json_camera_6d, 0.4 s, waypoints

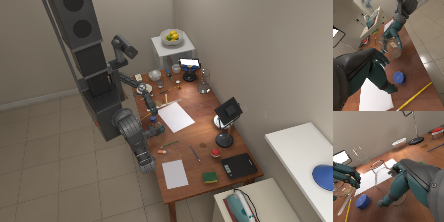R -79 126 2085, 9 -27 96, 99 -4 -10, 90, tips 15 -6 124, 21 98 126, 5 100 126, -12 99 122. L -126 6 2153, 14 66 74, -53 -58 62, 75, tips 15 -1 124, 22 -92 126, 4 -91 125, -12 -92 122. Base. Camera 2388, -7 -69 -72
{"right": {"position": [-0.079, 0.126, 2.085], "rotation": [-0.071, -0.962, -0.265, 0.994, -0.044, -0.105], "gripper": 0.090, "thumb": [0.015, -0.006, 0.124], "index": [0.021, 0.098, 0.126], "middle": [0.005, 0.100, 0.126], "ring": [-0.012, 0.099, 0.122]}, "left": {"position": [-0.126, 0.006, 2.153], "rotation": [-0.837, 0.477, -0.266, -0.527, -0.578, 0.622], "gripper": 0.075, "thumb": [0.015, -0.001, 0.124], "index": [0.022, -0.092, 0.126], "middle": [0.004, -0.091, 0.125], "ring": [-0.012, -0.092, 0.122]}, "base": [0.000, 0.000, 0.000]}

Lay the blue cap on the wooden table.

{"right": {"position": [-0.079, 0.126, 2.085], "rotation": [-0.070, -0.962, -0.265, 0.994, -0.043, -0.105], "gripper": 0.096, "thumb": [0.015, -0.010, 0.124], "index": [0.021, 0.102, 0.126], "middle": [0.004, 0.102, 0.126], "ring": [-0.013, 0.103, 0.122]}, "left": {"position": [-0.143, -0.048, 2.112], "rotation": [-0.790, 0.603, -0.113, -0.523, -0.566, 0.637], "gripper": 0.075, "thumb": [0.015, -0.001, 0.124], "index": [0.021, -0.092, 0.126], "middle": [0.004, -0.092, 0.125], "ring": [-0.012, -0.093, 0.122]}, "base": [0.000, 0.000, 0.000]}
